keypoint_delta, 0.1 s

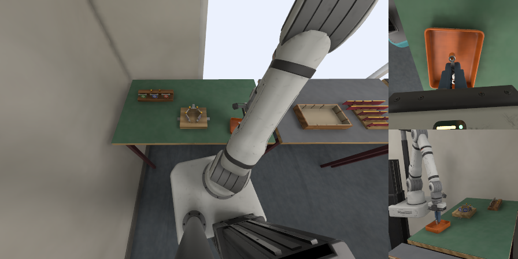R 291 648 416, 0 100 -1, 0 1 100, 5. Base. Camera 706, 0 87 50, 100 0 0

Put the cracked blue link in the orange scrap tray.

R500521498500501507500500497 B500500500
